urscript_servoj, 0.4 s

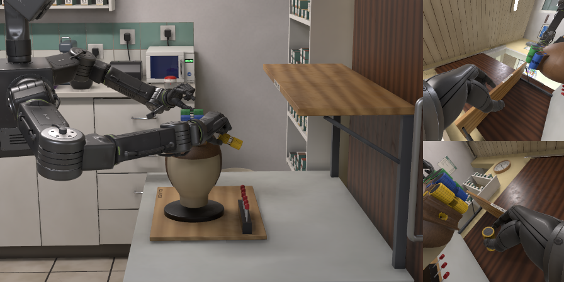R joints 13 80 -19 116 160 -8 -81, 534 -268 263, 62 47 -63, 51 37 78, 12, tips 13 22 105, 12 56 105, 6 37 55, -8 34 50, -18 35 44. L joints 98 58 -123 86 44 59 27, 576 187 267, 52 -78 -35, 11 47 -87, 21, tips 12 -16 105, 12 -62 105, 6 -37 62, -8 -34 56, -18 -33 50. Torso joints 693. Camera 17 -1945 661, 27 93 -23, 96 -28 0
servoj([0.2304, 1.3949, -0.3301, 2.0248, 2.7954, -0.1320, -1.4162]) # right
rq_move(218) # right
set_thumb([0.013, 0.022, 0.105]) # right
set_index([0.012, 0.056, 0.105]) # right
set_middle([0.006, 0.037, 0.055]) # right
set_ring([-0.008, 0.034, 0.050]) # right
set_little([-0.018, 0.035, 0.044]) # right
servoj([1.7052, 1.0207, -2.1384, 1.4992, 0.7681, 1.0229, 0.4764]) # left
rq_move(190) # left
set_thumb([0.012, -0.016, 0.105]) # left
set_index([0.012, -0.062, 0.105]) # left
set_middle([0.006, -0.037, 0.062]) # left
set_ring([-0.008, -0.034, 0.056]) # left
set_little([-0.018, -0.033, 0.050]) # left
set_torso([0.693])

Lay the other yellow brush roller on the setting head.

servoj([-0.3889, 1.0189, 0.3130, 2.3090, 2.4303, -0.2187, -1.6200]) # right
rq_move(255) # right
set_thumb([0.013, 0.028, 0.103]) # right
set_index([0.013, 0.050, 0.104]) # right
set_middle([0.005, 0.037, 0.055]) # right
set_ring([-0.008, 0.034, 0.049]) # right
set_little([-0.017, 0.034, 0.045]) # right
servoj([1.7027, 1.0197, -2.1384, 1.4977, 0.7689, 1.0237, 0.4744]) # left
rq_move(189) # left
set_little([-0.018, -0.033, 0.051]) # left
set_torso([0.694])
